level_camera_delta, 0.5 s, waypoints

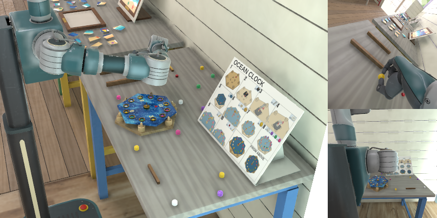R -80 993 1783, 3 100 1, -47 1 89, 6, tips 18 32 107, 19 60 108, 7 45 63, -10 42 56, -22 41 51. Base. Camera 1049, 0 55 83, 100 0 0

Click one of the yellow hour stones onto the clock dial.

R488494393499457502494t500507496i502490494m500499500r499501499l500500500 B500500500
